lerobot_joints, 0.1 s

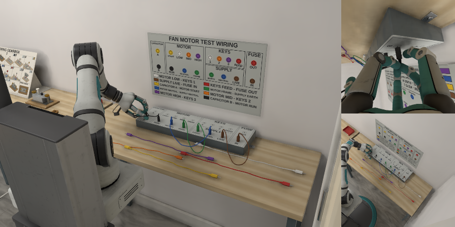R joints -40 50 84 -62 67 103, 659 232 89, 50 -64 -58, 66 -15 73, 0, tips 0 -6 134, 29 -9 147, 5 5 136, -6 5 137, -112 -36 130. Torso joints 604. Base. Camera -489 -626 814, 75 47 -46, 50 -86 -5
{"j1.pos": -39.6, "j2.pos": 50.0, "j3.pos": 83.8, "j4.pos": -61.7, "j5.pos": 67.2, "j6.pos": 103.2, "grip.pos": 0, "thumb_x.pos": 0.0, "thumb_y.pos": -5.8, "thumb_z.pos": 134.3, "index_x.pos": 28.9, "index_y.pos": -9.2, "index_z.pos": 147.1, "middle_x.pos": 4.5, "middle_y.pos": 5.2, "middle_z.pos": 136.4, "ring_x.pos": -5.7, "ring_y.pos": 4.6, "ring_z.pos": 137.1, "little_x.pos": -111.6, "little_y.pos": -36.1, "little_z.pos": 129.6, "t1.pos": 604.0, "forward.pos": 0.0, "left.pos": 0.0, "turn_left.pos": 0.0}

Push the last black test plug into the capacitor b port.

{"j1.pos": -39.4, "j2.pos": 50.8, "j3.pos": 83.8, "j4.pos": -61.7, "j5.pos": 66.7, "j6.pos": 103.5, "grip.pos": 7, "thumb_x.pos": 0.0, "thumb_y.pos": 12.4, "thumb_z.pos": 115.5, "index_x.pos": 28.8, "index_y.pos": -9.0, "index_z.pos": 147.0, "middle_x.pos": -8.2, "middle_y.pos": -11.0, "middle_z.pos": 118.7, "ring_x.pos": 8.8, "ring_y.pos": -11.7, "ring_z.pos": 117.7, "little_x.pos": -111.7, "little_y.pos": -36.1, "little_z.pos": 129.5, "t1.pos": 603.3, "forward.pos": 0.1, "left.pos": 0.1, "turn_left.pos": 0.0}
